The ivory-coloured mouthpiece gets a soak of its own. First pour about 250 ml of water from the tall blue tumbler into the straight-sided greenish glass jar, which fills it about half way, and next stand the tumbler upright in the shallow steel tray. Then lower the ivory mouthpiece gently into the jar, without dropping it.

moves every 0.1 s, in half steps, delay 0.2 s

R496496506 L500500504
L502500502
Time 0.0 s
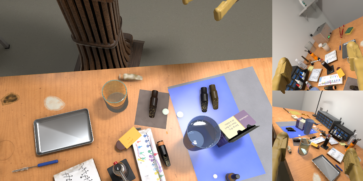C568 R399630374583511445445495417100e306612466 L534621351419509443451542576100e580646457

L506504496502498500500
L513516482508496500500
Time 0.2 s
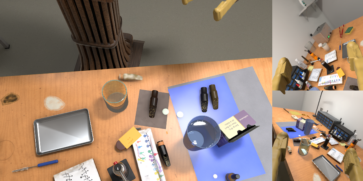C568 R399630374583511445445495417100e305612466 L534621351418509443451542577100e580646457

L523532461516492499500
L532550441522488499500
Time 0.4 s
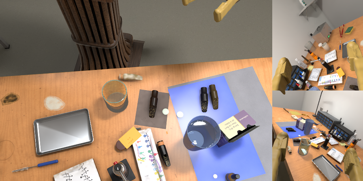C568 R399630374583511445445495417100e305612466 L534622351419510442451542576100e580646456

L540566425528484497500
L543580419530482497500
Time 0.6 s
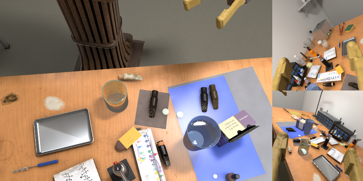C568 R399629374583511445445495417100e305612466 L536625347420513441449538577100e580644455

L545588416532482497500
L545594418532482497500
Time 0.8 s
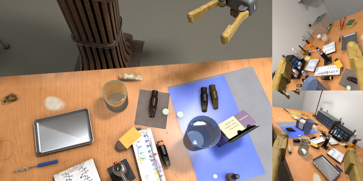C568 R399630374583511445445495417100e305612466 L539631340423519439446532578100e581642451

L545596420530482497500
L544598425530482497500
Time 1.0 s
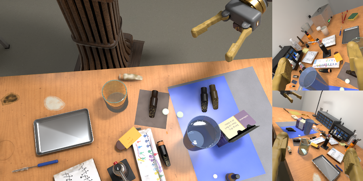C568 R399630374583511445445495417100e305612466 L543639332426525437442525578100e581640447

L542600427528482497500
L540602429528482499500
